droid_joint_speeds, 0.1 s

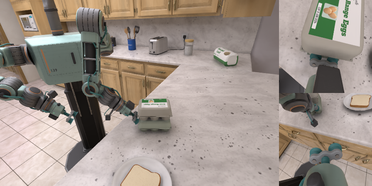R joints 100 26 65 118 18 11 97, 461 61 109, 17 75 -64, 98 -22 0, 40. L joints 120 -5 13 118 55 4 83, 483 350 51, 22 69 -69, 95 -31 0, 40. Torso joints 751. Camera 1056 246 517, -86 18 -48, 24 97 -6

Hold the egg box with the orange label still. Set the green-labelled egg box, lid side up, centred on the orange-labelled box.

[0.00, -0.01, 0.00, 0.00, 0.00, 0.00, 0.00, 0.00, 0.04, 0.28, -0.33, 0.18, -0.24, 0.66, -0.47, 0.00, 0.000]
